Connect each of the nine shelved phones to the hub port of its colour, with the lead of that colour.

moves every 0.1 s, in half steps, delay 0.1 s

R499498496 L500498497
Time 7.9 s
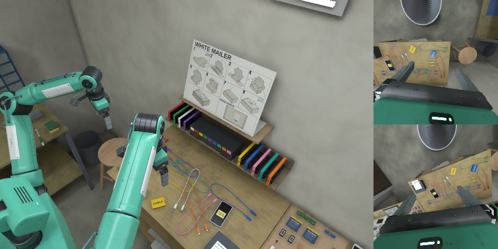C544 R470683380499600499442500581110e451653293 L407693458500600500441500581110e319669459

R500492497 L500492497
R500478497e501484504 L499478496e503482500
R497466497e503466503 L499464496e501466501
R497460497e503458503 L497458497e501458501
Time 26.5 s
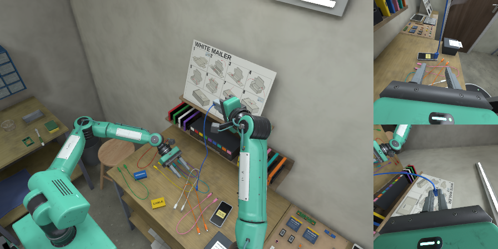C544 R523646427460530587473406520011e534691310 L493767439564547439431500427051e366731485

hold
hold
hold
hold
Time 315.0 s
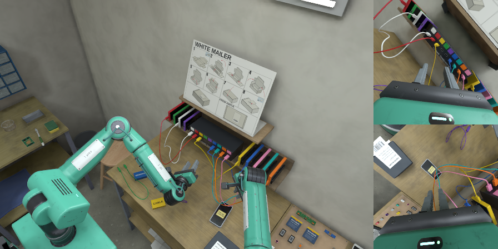C544 R550747397487595527472471591023e537697292 L504754447537512592577440477042e423697448

R482510498493514534500 L479514509497478470500e517528495
R482508498495516532500 L479514506495478472500e519514485
R480506497493516531500 L479516506495478472500e521500475
R479506498492516532500 L477514508497476470500e522498471
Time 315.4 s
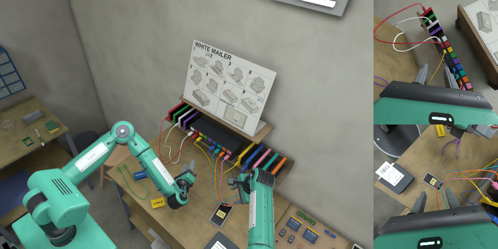C544 R546749397466591524490471595051e539700294 L500758448523509597564424491042e427702447

R480506499493516534500 L477516508497476470500e519502476
R483506500495514532500 L479516506495478472500e516498476
R483506500493514531500 L477518505495478472500e516496474
R482504498492516532500 L477516505495478472500e515496475
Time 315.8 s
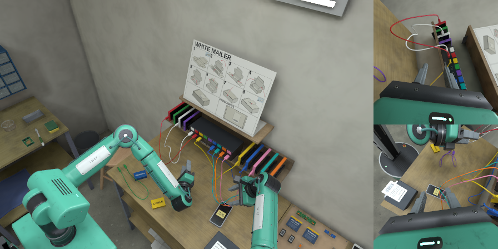C544 R542751397447581525509476597051e540705295 L495762450508508599546411503042e431701441

R482504498493516534500 L477516505495478472500e513498479
R483504500495516532500 L477516505494478470500e512502483
R483506500493514531500 L477518505495478469500e510506488
R483504502492514532500 L479518504495478472500e509508492
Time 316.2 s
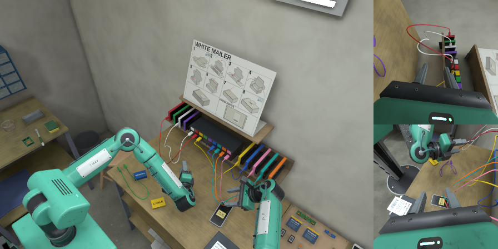C544 R539753396431566529526485596051e541710295 L491766451493511599523403513042e433700436

R484502501493514531500 L477518502495478472500e507506493
R486502500496512525500 L476516501495478472500e504508499
R489500500497508517500 L475516499495478472500e501506501
R493500501497506511500 L475516499497478470500e500510506
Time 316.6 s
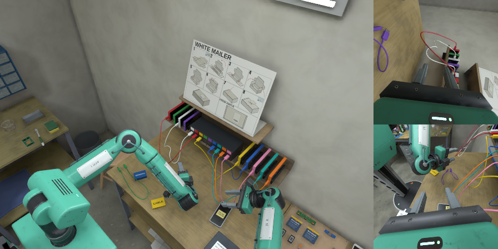C544 R536754397421551533537497593051e542715294 L486770452479518596498402518042e434701435

L476516501497478470500e498512510
R497498500 L477518499495478472500e497514514
L477518499495478472500e494512517
L477518499495478472500e494504511
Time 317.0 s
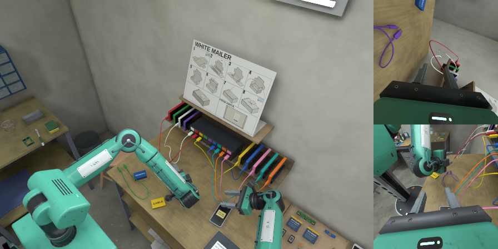C544 R536754397419547535540500592051e543716293 L482774452468526591473405518042e433702437

L477518499494478470500e491502514
L477516499495478472500e490506518
L477518499495478472500e493498510
L479518498497478470500e491490505
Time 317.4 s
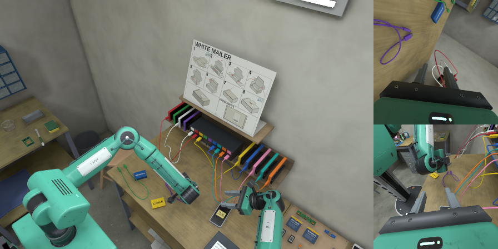C544 R536754397419547535540500592051e543716293 L477778452460538583450415515042e431703441

L479518498497476470500e488498514
L479518498495478472500
L479518498495478472500
L479518498495478472500
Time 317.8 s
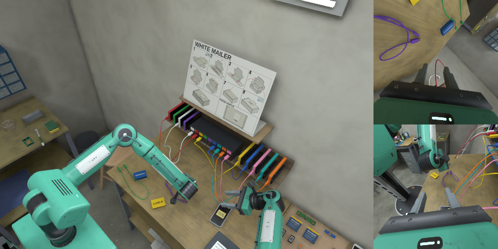C544 R536754397419547535540500592051e543716293 L473783451456550575430429506042e428701444

L480520497494478470500
L480518497494478470500
L480518499497478470500
L483516500497478473500
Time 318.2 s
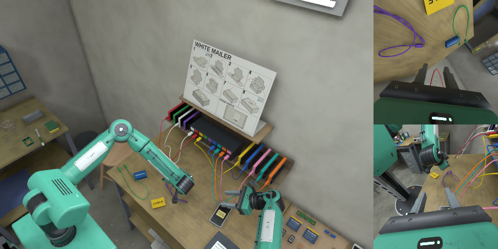C544 R536754397419547535540500592051e543716293 L469788451457562565416446495042e422703451

L489510500498486483500
hold
hold
hold
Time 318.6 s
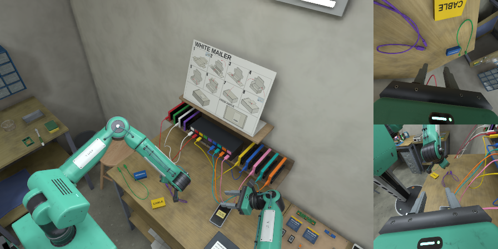C544 R536754397419547535540500592051e543716293 L467790451459569559410458487042e418703456

hold
hold
L497498503
hold
L497500503
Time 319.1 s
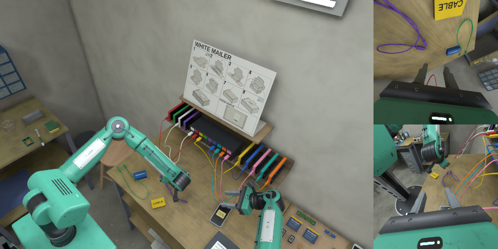C544 R536754397419547535540500592051e543716293 L467790451459569560410457487042e418703456

hold
hold
hold
L493506501498490486500
L491514503497482473500e477502522
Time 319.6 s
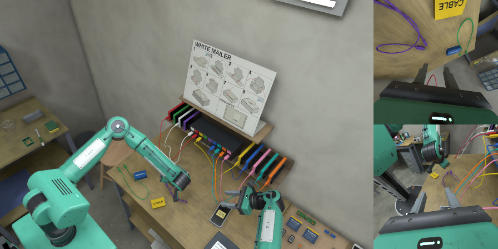C544 R536754397419547535540500592051e543716293 L467790451459569560410457487042e418704456

L493518507495478472500e475504523
L498516510495478472500
L504516513497478470500
L505518514497478470500
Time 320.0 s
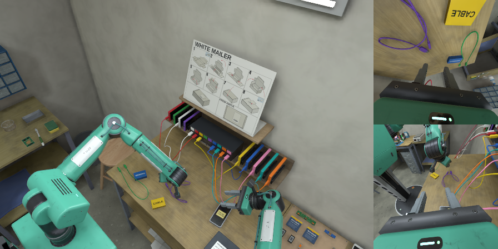C544 R536754397419547535540500592051e543716293 L466794453465579551407476473042e412704461

L504520513495480472500
L505520511495482474500
L505524509496486482500
L501526507499490487500
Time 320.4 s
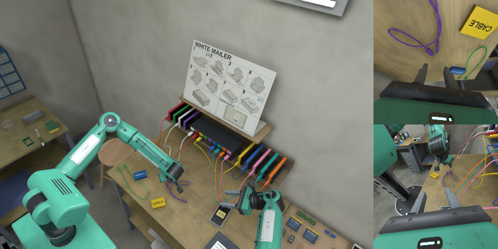C544 R536754397419547535540500592051e543716293 L468799456475586544409495459042e406707466

L500524503499494493500
L499516501
hold
L497500500
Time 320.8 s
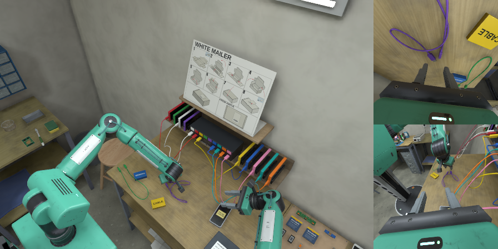C544 R536754397419547535540500592051e543716293 L469804457478588542411500454042e405711468

hold
hold
L495512494500500500476
L492528491500498500500e509512497
L490540490
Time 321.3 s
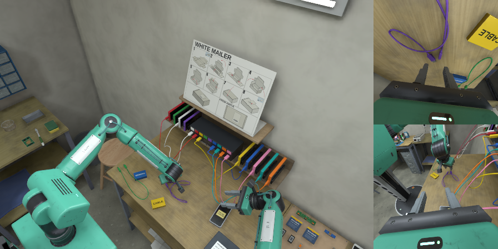C544 R536754397419547535540500592051e543716293 L468805456478588542411500454029e406712468

L493544490500498497500
L495538494
L496526498500498500500
L497514500
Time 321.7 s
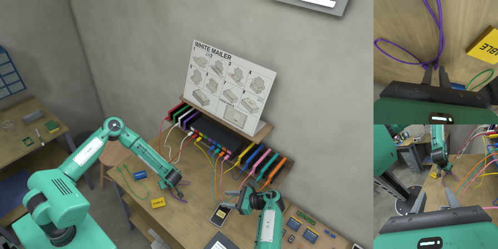C544 R536754397419547535540500592051e543716293 L467815454478588542412500453018e408716468

hold
hold
hold
L500502494
R497498500 L502500490
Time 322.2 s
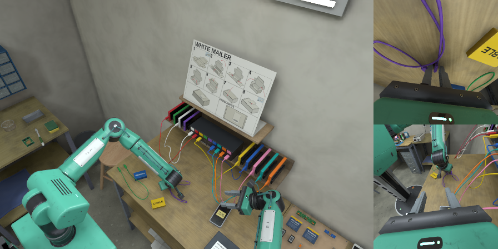C544 R536754397419547535540500592051e543716293 L467816454477588542412500452018e408717468

L502502490
L502504493
hold
hold
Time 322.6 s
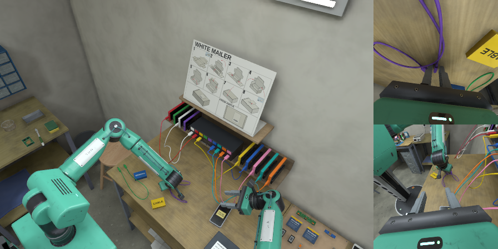C544 R536754397419547535540500592051e543716293 L467816454477588542412500452018e409718467

hold
L500504494497500497482
L500502494
hold
L501500499499500499500
